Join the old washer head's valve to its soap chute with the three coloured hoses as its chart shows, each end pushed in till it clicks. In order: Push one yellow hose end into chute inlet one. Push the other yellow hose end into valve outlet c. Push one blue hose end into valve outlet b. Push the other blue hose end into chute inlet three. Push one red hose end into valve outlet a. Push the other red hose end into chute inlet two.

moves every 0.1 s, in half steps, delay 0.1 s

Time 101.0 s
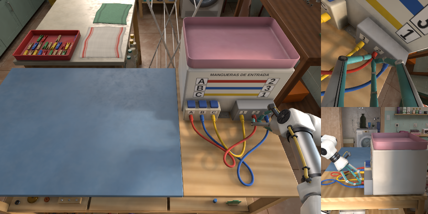C552 R603680373494576564599496514007t500483698i496506695m495499696e562603248

Rt500532488i480480485m531486483
Rt500527491i486484490m525489488
Rt500522494i492487494m519493492
Rt500517496i498491497m512497496
Rt500512498i504495500m506501499
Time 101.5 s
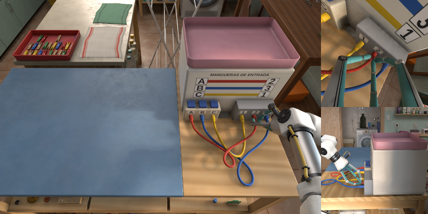C552 R603679373494577564599496514007t500481698i498505695m495499696e562604248

Rt500510499i506497501m502503500
R503494517
R502496513
R502496507
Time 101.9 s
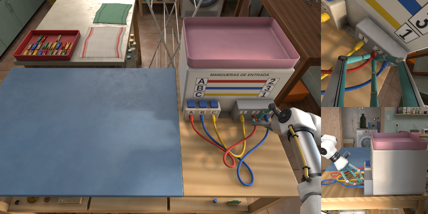C552 R604679373494576564599495514009t500479699i506503697m496500696e562604248

R501498499
R503498497503504500500
hold
Rt500509498i499500500m500502500
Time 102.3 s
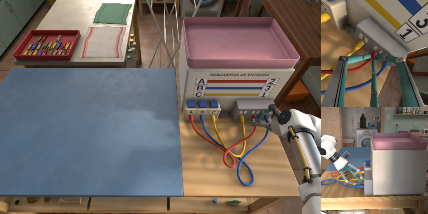C552 R603679372495576565599496513008t500480700i506503697m496501696e562602247

R504496504t500506498i504503501m495504501
R506496505t500500499i510506502m489508502
R507496504t500498500i513507503m487509503
Ri509505502m491506502
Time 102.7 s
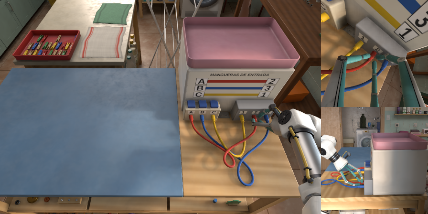C552 R604679372495576565599496513026t500476700i515509699m486508698e562602247

R501494501t500499500i506503500m491505501
R501486496t500499500i507504501m490506501
R500474489i508505501m490506501
R499456477t500500499i509505501m492505500
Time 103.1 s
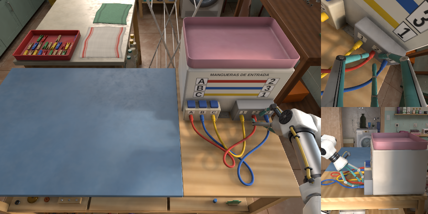C552 R605678372495576565599496512035t500473700i517511699m479512699e562602247

R497440462i509504501m494504500
R494426448t500496500i508504501
R494414434t500495500i503502500m499501500
R495408424i500500499m501500500
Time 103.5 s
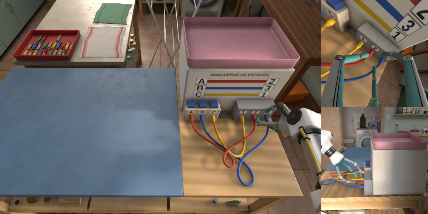C552 R605669366496575566599495512050t500471699i528516700m472516699e561596241

R495408418i499499500
R495414421
R494424428
R495438441
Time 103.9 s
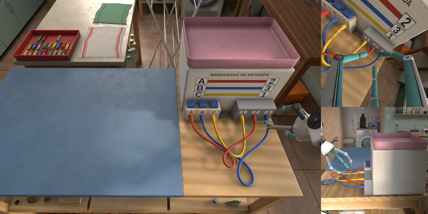C552 R605654353496575566599495512051t500468699i528516700m473516699e558586229

R496454455
R498470470
hold
hold
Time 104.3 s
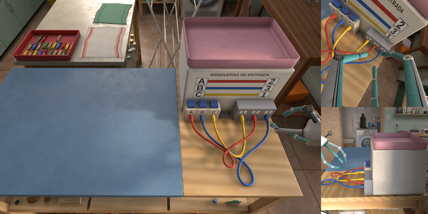C552 R604647346496575566599495512051t500468699i528516700m473516699e555582221

R497496497
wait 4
R496496499
hold
hold
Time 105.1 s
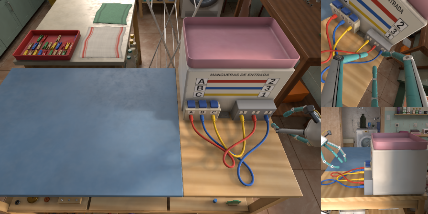C552 R604647346496575565599495512051t500468699i528516700m473516699e555582221

hold
hold
hold
hold
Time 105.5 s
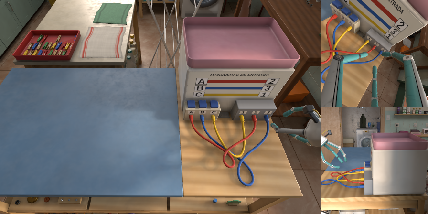C552 R604647346496575565599495512051t500468699i528516700m473516699e555582221

hold
hold
hold
hold
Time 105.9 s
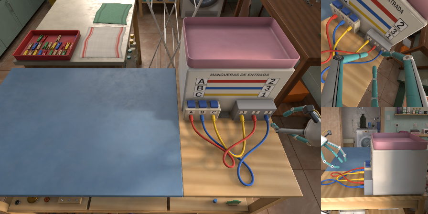C552 R604647346496576565599495512051t500468699i528516700m473516699e555582221

done
